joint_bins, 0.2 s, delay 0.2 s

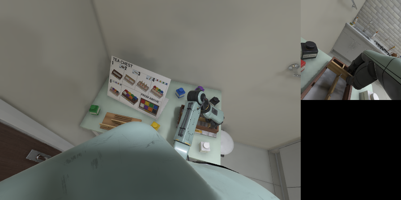R joints -40 14 91 -42 -99 77, 558 215 88, 5 -6 -100, 69 -72 8, 1, tips 19 44 148, 31 63 150, 8 64 149, -14 52 67. Torso joints 786. Base. Head 62 57. Camera 63 62 893, 26 48 -84, 88 -47 0

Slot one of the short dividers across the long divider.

127 135 116 126 124 124 0 128 128 128 128 128 128 128 128 128 128 128 128 128 128 128 128 128 128
